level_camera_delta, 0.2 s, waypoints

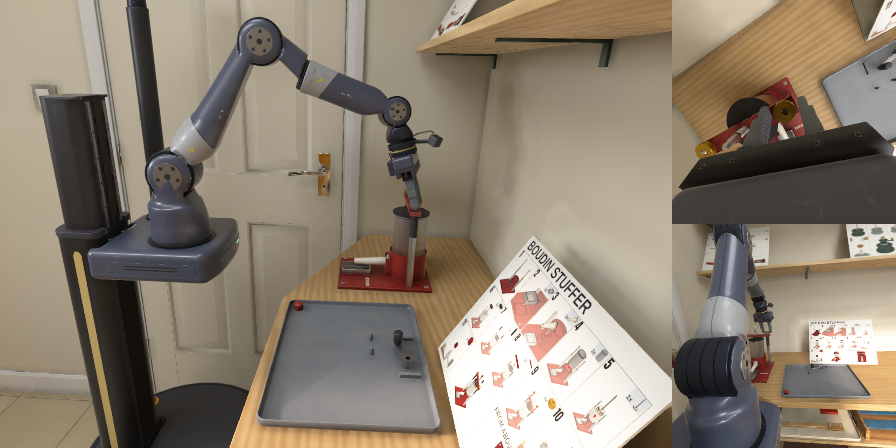R 205 302 1035, 29 95 -9, -27 -1 -96, 40. Base. Camera 546, 1 33 94, 100 -2 0

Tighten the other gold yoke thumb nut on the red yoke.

R501501499505498518500 B500500500
